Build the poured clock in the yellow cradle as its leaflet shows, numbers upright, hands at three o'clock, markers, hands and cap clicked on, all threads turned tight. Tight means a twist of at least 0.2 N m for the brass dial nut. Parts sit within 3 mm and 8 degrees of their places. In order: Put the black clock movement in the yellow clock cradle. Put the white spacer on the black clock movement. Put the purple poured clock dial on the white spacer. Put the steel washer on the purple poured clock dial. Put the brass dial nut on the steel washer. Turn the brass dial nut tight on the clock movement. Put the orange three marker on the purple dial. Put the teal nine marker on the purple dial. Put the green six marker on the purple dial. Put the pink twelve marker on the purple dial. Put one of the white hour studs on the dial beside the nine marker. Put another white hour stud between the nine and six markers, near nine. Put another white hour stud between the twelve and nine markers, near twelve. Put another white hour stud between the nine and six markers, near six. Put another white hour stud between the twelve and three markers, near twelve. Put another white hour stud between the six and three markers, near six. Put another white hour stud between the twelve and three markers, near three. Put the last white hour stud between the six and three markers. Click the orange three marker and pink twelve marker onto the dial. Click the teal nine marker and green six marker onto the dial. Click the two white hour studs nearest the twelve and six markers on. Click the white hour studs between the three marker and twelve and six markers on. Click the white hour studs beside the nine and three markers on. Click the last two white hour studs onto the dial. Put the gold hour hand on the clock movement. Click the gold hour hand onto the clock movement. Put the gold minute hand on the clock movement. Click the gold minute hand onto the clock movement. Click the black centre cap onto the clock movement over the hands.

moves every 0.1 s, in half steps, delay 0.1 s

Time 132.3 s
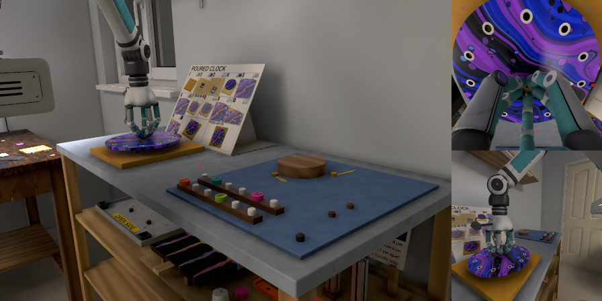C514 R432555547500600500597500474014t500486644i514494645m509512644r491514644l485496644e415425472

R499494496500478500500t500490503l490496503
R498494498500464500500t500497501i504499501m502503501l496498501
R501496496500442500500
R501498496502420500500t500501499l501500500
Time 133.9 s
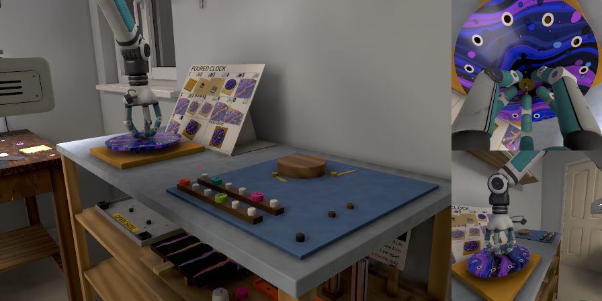C514 R432555547500600500450500587033t500475646i524492647m514520647r485520647l477492647e415424471

R500500498500402500500
R498502498500406500500
R499502496500422500500
R501502496502440500500
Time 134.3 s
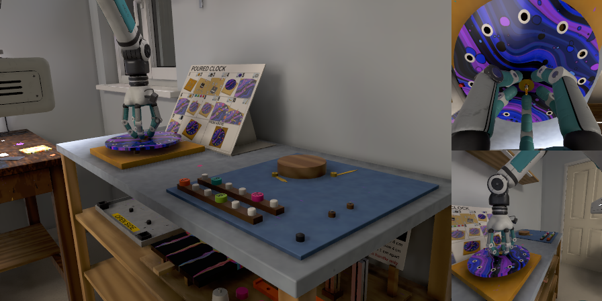C514 R432555547499600500405500531033t500475646i524492647m514520647r485520647l477492647e416425472

R500500498502468500500
hold
hold
R499498496500500498500
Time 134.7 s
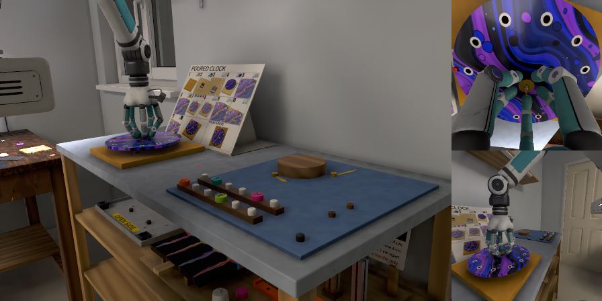C514 R432555547499600500400499503033t500475646i524492647m514520647r485520647l477492647e416425472

hold
R500498498500500500500
hold
hold
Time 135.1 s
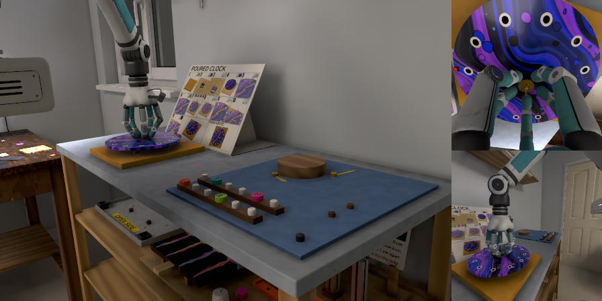C514 R432555547500600500400500503033t500475646i524492647m514520647r485520647l477492647e415425472

R498500498
Rt500501501i497501500m499498500r501499500l502501500
Rt500504501i494502500m497495500r503496500l505502500
R500498498t500505500l505502500
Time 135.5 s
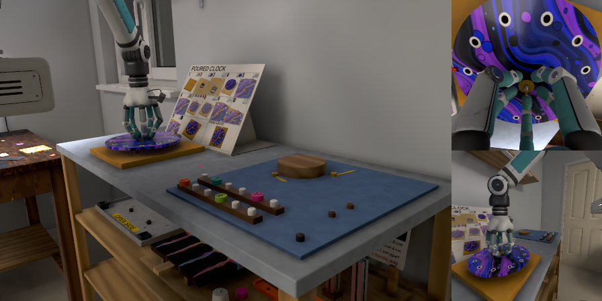C514 R432556547500600500400500503032t500476647i523493647m514519647r486520647l477492647e415425472

Rt500506500i494502500m496495500r503496500l506502500
Rt500506499i494502499m496495499r503496499l506502499
Rt500503500i496501499m499499499r503496500l501501499
Rt500500499i499500499r503496500
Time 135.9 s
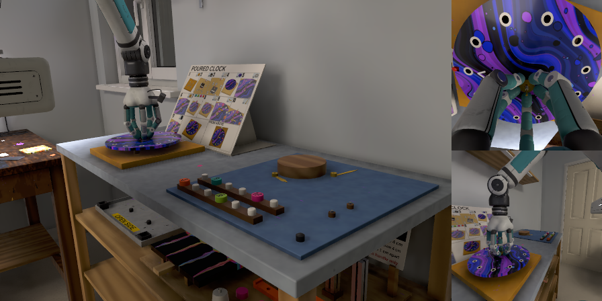C514 R432556547500600500400500503022t500481647i517495648m511516648r489515647l482494648e416425472

Rt500505497i493502496m495493496r503496497l508502496
Rt500507496i490503495m493490495r505494495l511503495
Rt500507497m494491496
Rl507503497
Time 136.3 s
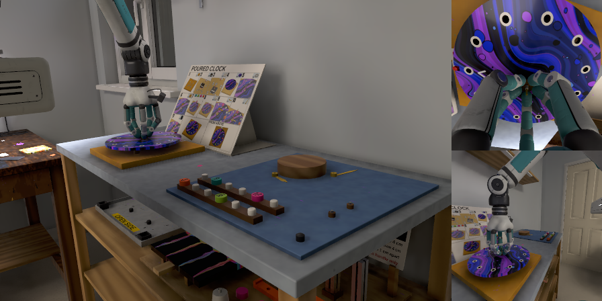C514 R432555547500600500400500503013t500486645i514496646m509512646r491512645l486495645e415425472

Rt500502499i492503496m495494496r503496497l507503496
Rt500503498i491503495m494493495r504495496l509504495
R501512496t500504498i490503495m494492495r505494496l510504495
R501520496t500505498i489504494m493491494r505493495l511504494
R501528496t500506497i488504493m492490493r506492494l512505493
R501538496i486504492m492489492r507491493l513505492
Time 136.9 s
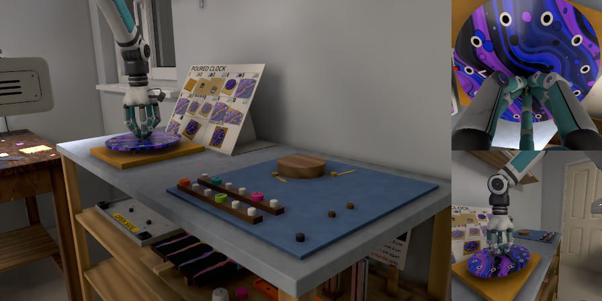C514 R432555547500600500400500503013t500487644i514495646m509512646r491512645l486495646e416425472

R501548496t500507496m491488492l514505492
R501554496500506502500
R501556496498544502500r507490494
R501556496498584502500
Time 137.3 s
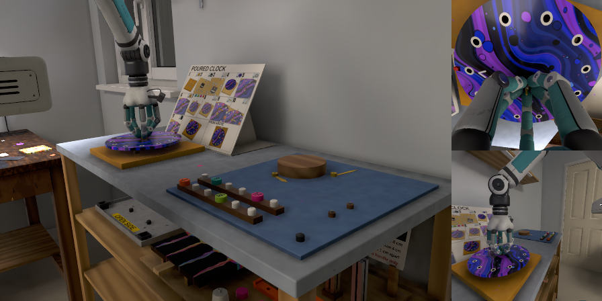C514 R432555547500600501400500505013t500487644i514495645m509512645r492512644l486495645e416426473

R499556496498600502500
R499556494498604502500
R499554494498604502500
R499554494498604500500
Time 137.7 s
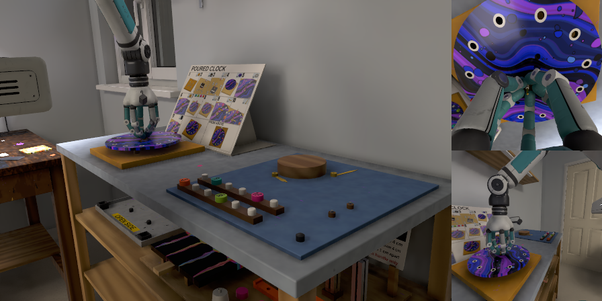C514 R432555547500600500427499568014t500487644i513489645m515508645r497515644l486500645e416427473

R497554493500606500500
R497554493500606502500
R495554493500606502500
R493552495500608500500
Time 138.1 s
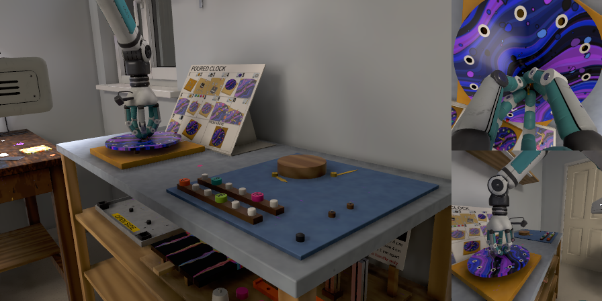C514 R433556547500600500496500600016t500487643i513486645m519505644r498515644l487504644e416427473

R492552499500608500500
R494552501500600500500
R496550501500562500500t500505499m481500495l511489496
R498550502500524498500
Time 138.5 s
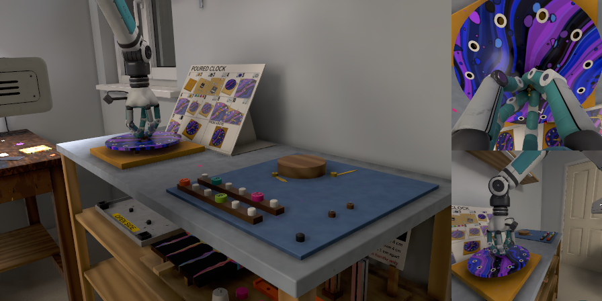C514 R433556546499600500566500575017t500488642i511487645m519500643r503518643l488511642e416427473

hold
hold
R497550504498546500500
R497550504498582500500
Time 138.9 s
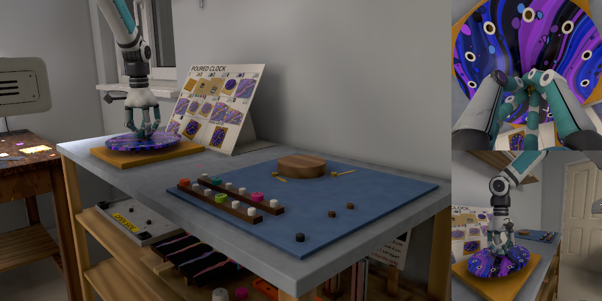C514 R432556546499600501573500568017t500489642i511487645m519500643r503519643l488507643e416427473

R499548504498560498500
R501548504500524498500
R504548503500508498500
R504548503
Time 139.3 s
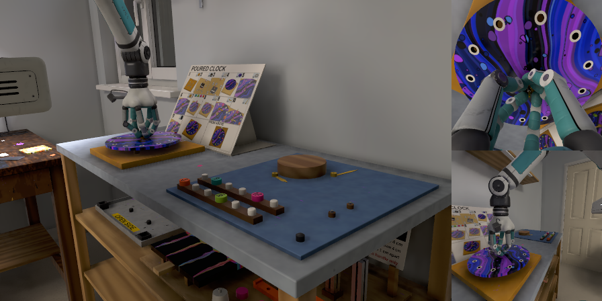C514 R432556546499600500593501536016t500490641i511487645m517497641r507520642l487510642e416427473

R504544503
R504530503
R504512503t500503501i489510493m486502497r493484497l512491496
R504502503t500499502i493509496m488505499r491488499l508490498
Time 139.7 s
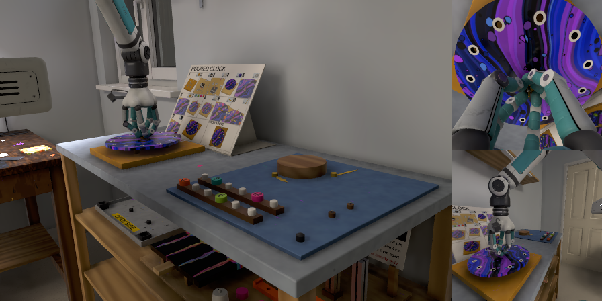C514 R432556546499600500593501536016t500490641i511487645m517497641r507520642l487510642e416427473

R504492501t500495503i500506499m492511502r488493501l502489501
R502482498t500488504i509503501m498518504r484500503l494487503
R504470490t500488503i511502501m502518504r483505504l491487502
R509458469i510501501m502514503r488506503l491489502
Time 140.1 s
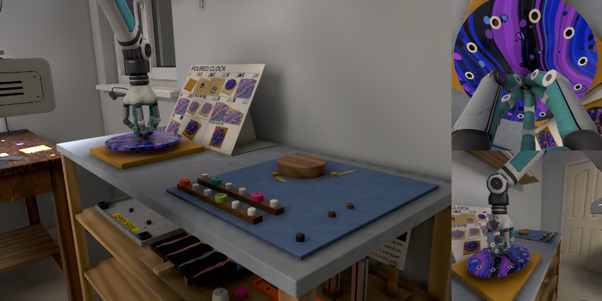C514 R432554547499600500594501535019t500481646i515491645m513511645r494515644l483499645e416425472

R521456447m501507502r494503502l495494501
R536472417500498500500m499503500l499498500
R545490394
R549502384
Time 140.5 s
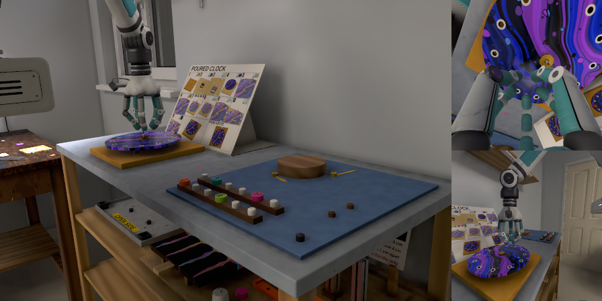C514 R438547533499600500593500536034t500475647i523492646m514520647r485520647l476492646e417414464

R549508382498498500500r500500499
R549510382
R549512382
R549512382500498498500
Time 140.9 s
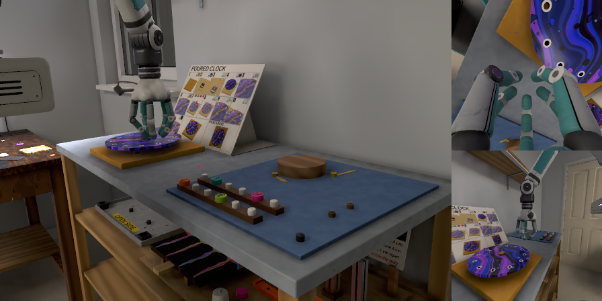C514 R450548507499600500593501536034t500475647i523492646m514520646r485520646l476492646e423405452

R549510384
R549510382498498500500
R549512382498498500500
R549510384
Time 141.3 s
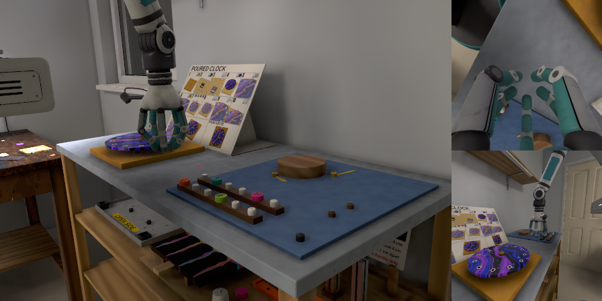C514 R459551484500600500593500538034t500475647i523492646m514520646r485520646l476492646e430400442

R547510386498498500500
R543510400
R535508419
R523504443
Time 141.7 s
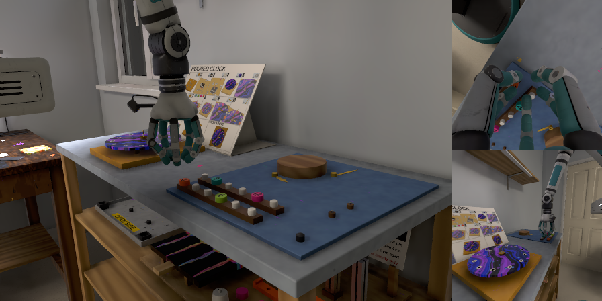C514 R471553458499600500592501539034t500475647i523492646m514520646r485520646l476492646e438398432

R514502466
R507502483500498498500
hold
hold
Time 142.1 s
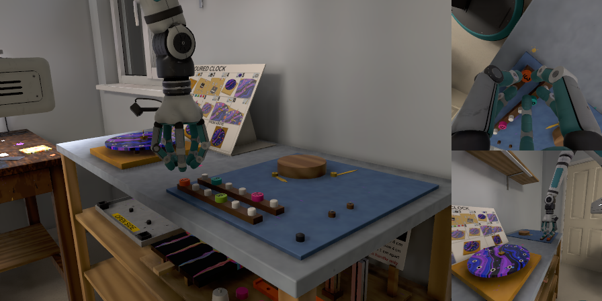C514 R473554451500600500592500540034t500475647i523492646m514520646r485520646l476492646e441398428

hold
R500506498498502500500
R500516498498504500500
R500522498500506500500
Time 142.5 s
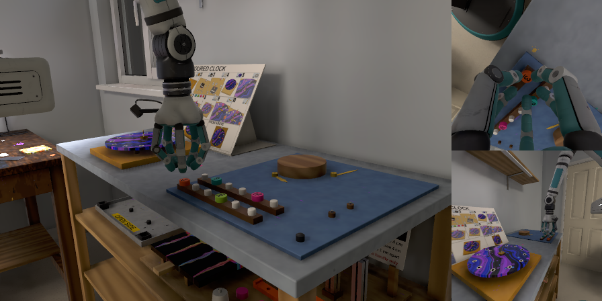C514 R474555452500600499592500539034t500475647i523492646m514520646r485520646l476492646e441398428

R500524498
R500522498500502500500
R498520498t500502500i499501500m500499500r500499500l501500500
R498516498t500505500i496502500m498496500r502497500l504501500
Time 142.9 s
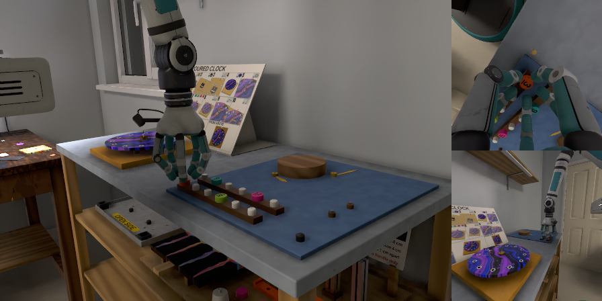C514 R474561452500600499593501536034t500475647i523492646m514520646r485520646l476492646e445402431

R500510498t500505500
R500504498t500505500i495501500m497496500r503497500l504501500
Rt500505500i495501500m497496500r503497500l504502500
Rt500505500i495501500m497496500r503497500l504502500
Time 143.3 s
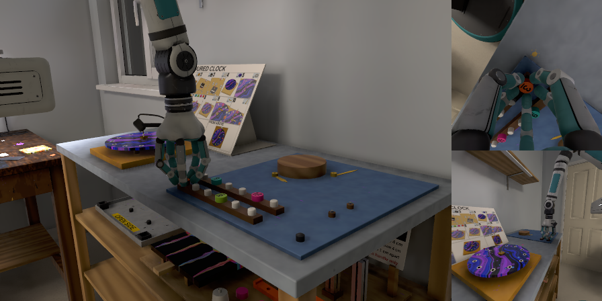C514 R474563452500600499593500536024t500481647i519494647m512517647r488517646l480493646e447404432

Rt500505500i495502500m497496500r503496500l504502500
R500500498t500500499i495502500m500499500r499500500l501500500
Rt500503498i497501498m498497498r502497498l503501498
R500498498t500507497i493502496m495493496r505493496l508502496
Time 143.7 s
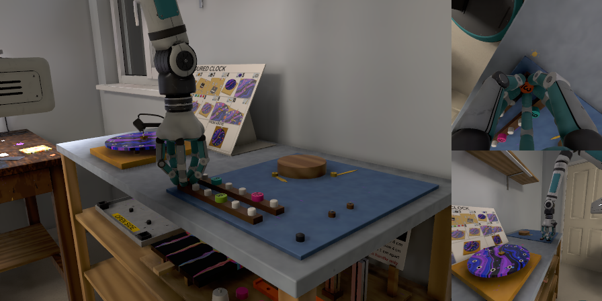C514 R474563452500600499593500536021t500483647i516495648m511515647r488516647l482494647e447404432

R498490498t500510495i490504493m492490493r508490493l512504493
R498478502t500507496i492503495m494492495r506492495l509503495
R490468523
R482466548r505492496
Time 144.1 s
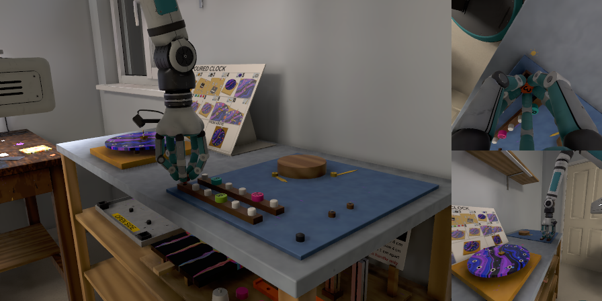C514 R473560453500600499593500536019t500484646i515495646m510514647r489516646l483495646e445402431

R471474576t500507497
R466480596
R463484603
R461488605t500508496i491503495m493491494r506490494l510504495
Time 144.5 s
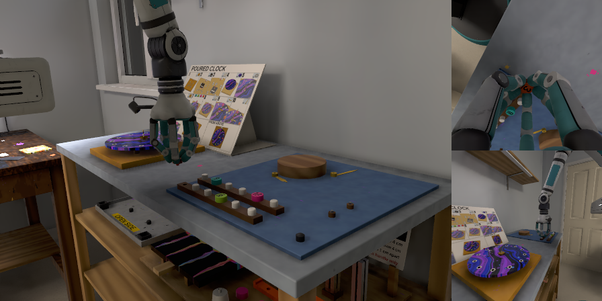C514 R468555468500600499593500536019t500484647i515495646m510514647r489516647l483495646e437400437

R461488603t500509495i490503494m492490493r507489493l512504494
R463488603i489504494
R463488603
R463488603
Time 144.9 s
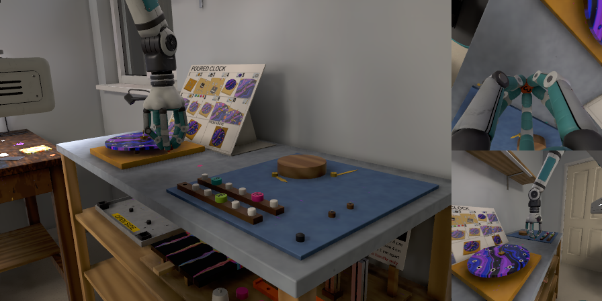C514 R459552495500600499593500536018t500484646i514495646m510514646r489515646l483495646e430403447

R463488603
R464490599
R468494588
R474498571
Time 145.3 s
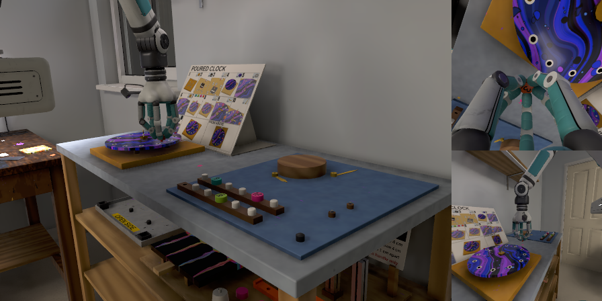C514 R450550519500600499593500536018t500484646i514495646m510514646r489515646l483495646e425409456

R483504544
R491508521
R497504508
R500498500504500501500
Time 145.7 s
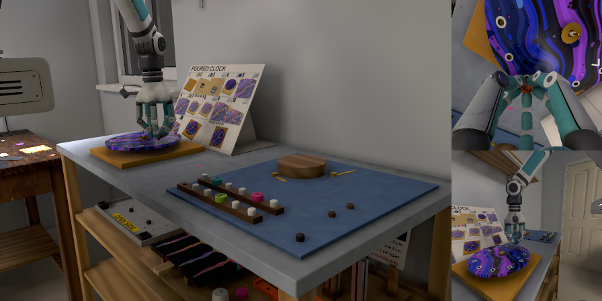C514 R447552528500600499593500536018t500484646i514495646m510514646r489515646l483495646e423414462

R500498498
hold
hold
R499502496
R499506494
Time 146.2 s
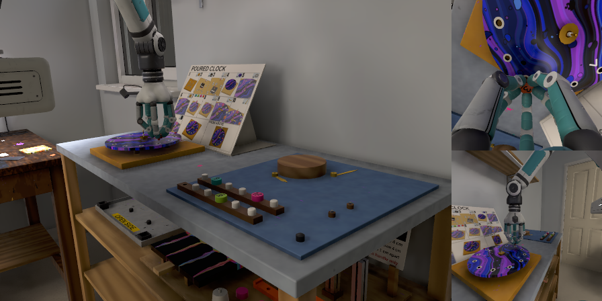C514 R447552528500600500593500536018t500484646i514495646m510514646r489515646l483495646e423414462

R501508496
R501508496i490503494r507489493l512505493
R501510496
R500508498
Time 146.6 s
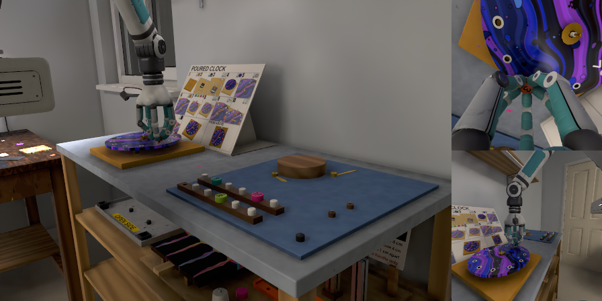C514 R447554528500600500593500536018t500484646i514495646m510514646r489515646l483495646e423415463

R498506498
R498508498
hold
hold
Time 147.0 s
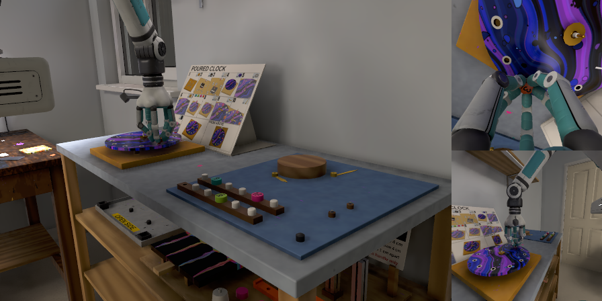C514 R447555528500600500593500536018t500484646i514495646m510514646r489515646l483495646e423416463

R500494498
R498484498
R499486496
Ri491504495
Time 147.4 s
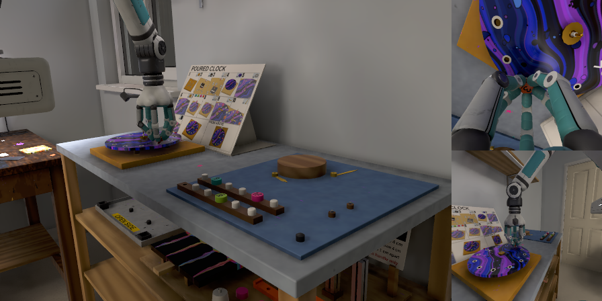C514 R447553528500600500593500536018t500484646i514495646m510514646r489515646l483495646e423415463

R501496496
R500496498
hold
hold
R501502496498500498500
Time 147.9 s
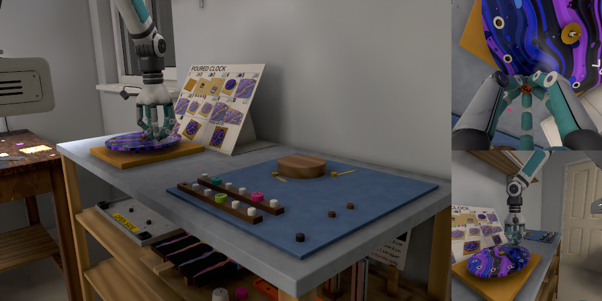C514 R447553528500600500593500536018t500484646i515495646m510514646r489515646l483495646e423415462

R501506494
R499508496
R499508496
R500506498
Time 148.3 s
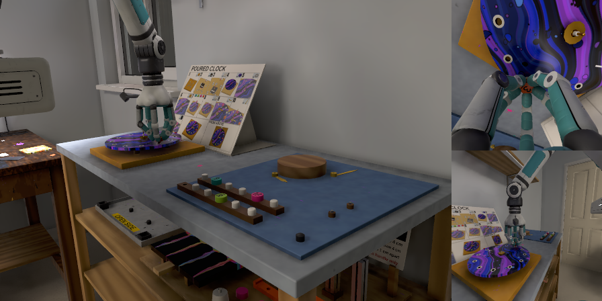C514 R447554527501600499593500536018t500484646i515495646m510514646r489515646l483495646e423416463

R500506498
hold
hold
R498494498
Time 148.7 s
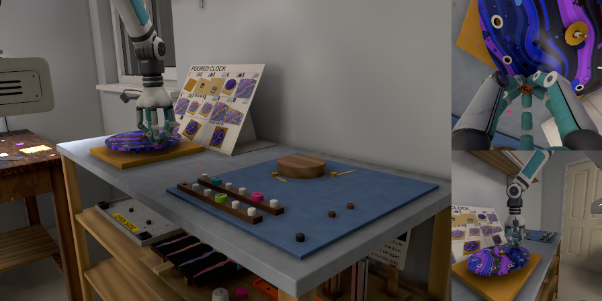C514 R447555527501600499593500536018t500484646i515495646m510514646r489515646l483495646e423416463

R499486496
R501488496
R501492496
hold
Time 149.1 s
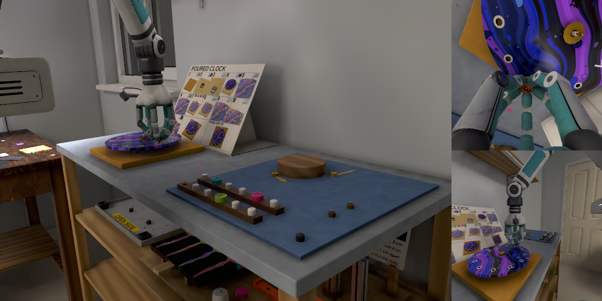C514 R447553527501600499593500536018t500484646i515495646m510514646r489515646l483495646e423415463

hold
R500502502502502500500
R499506504502502502500
R500506502
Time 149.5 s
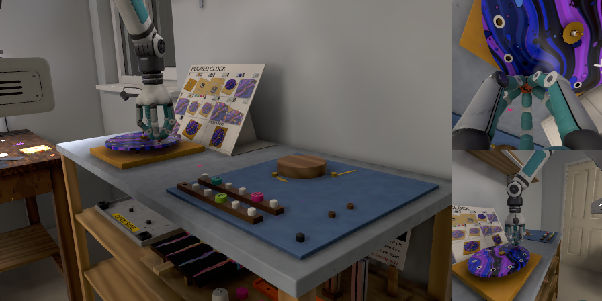C514 R447553527501600500593499536018t500484646i515495646m510514646r489515646l483495646e423415463

R500506498
R500506498
R500506498
hold
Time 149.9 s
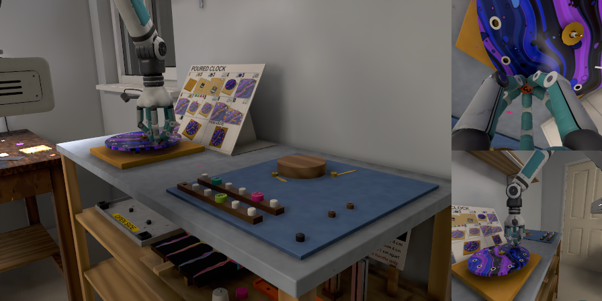C514 R447555528500600500593500536018t500484646i515495646m510514646r489515646l483495646e424416463

hold
R499494496
R499486496
R500488498
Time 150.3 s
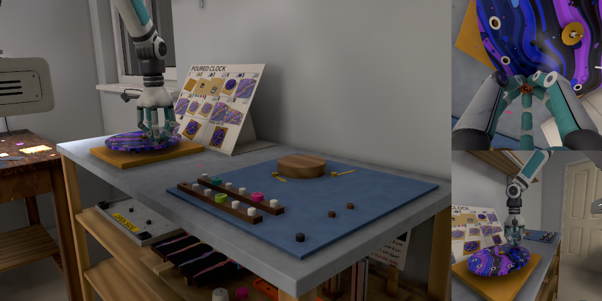C514 R447555528500600500593500536018t500484646i515495646m510514646r489515646l483495646e423416463

R500492498
hold
hold
R497500495
